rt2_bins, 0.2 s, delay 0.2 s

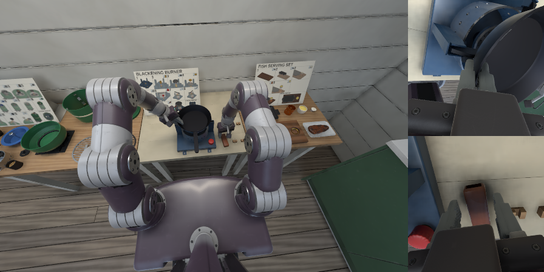R 464 -183 39, 0 0 -100, 14 -99 0, 51. L 494 86 168, 10 -47 -88, 17 -86 48, 9. Base. Camera 11 -7 805, 51 -5 -86, -10 -100 0

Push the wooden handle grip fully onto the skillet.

0 127 128 123 128 128 128 117 128 128 128 128 128 128 255 128 128 128
